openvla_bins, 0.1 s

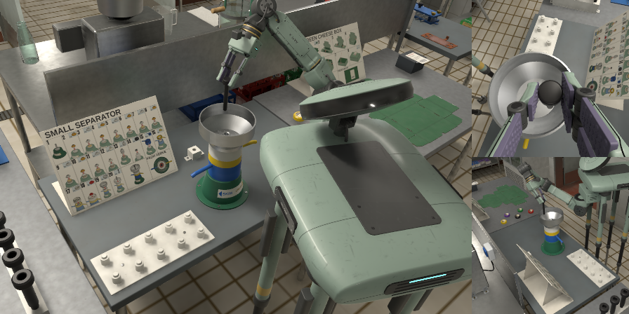R -25 -246 1332, -45 89 10, -79 -45 42, 26. Base. Camera 1130, 8 -76 -65

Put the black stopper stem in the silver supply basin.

130 142 128 128 128 128 44 128 128 128
